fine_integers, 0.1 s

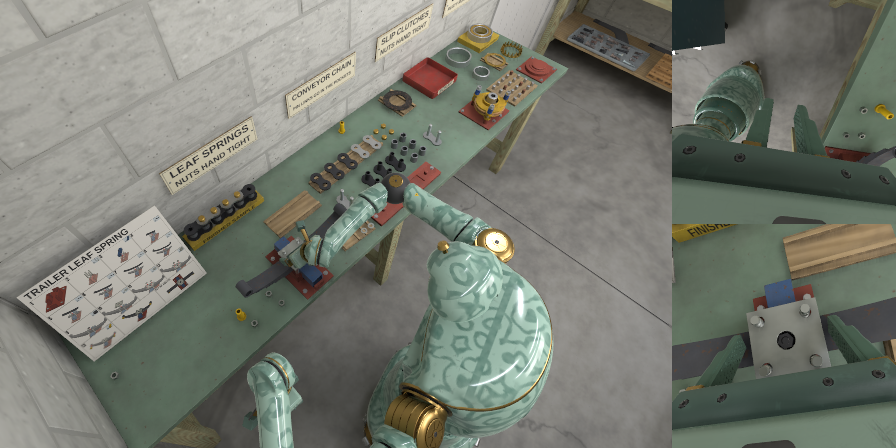R 618 -65 119, 59 -17 -79, -28 -96 0, 99. L 383 328 245, 0 0 -100, 96 -28 0, 27. Base. Camera 198 398 1268, 27 -46 -85, -86 -51 0
61775,-6494,11860,28591,-4054,9854,9949,38309,32764,24469,25169,18775,-59,2658,0,0,0

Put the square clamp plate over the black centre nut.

61663,-6599,16047,28688,-4775,9207,9949,38266,32751,24517,25164,18772,-45,2658,14,-3,0
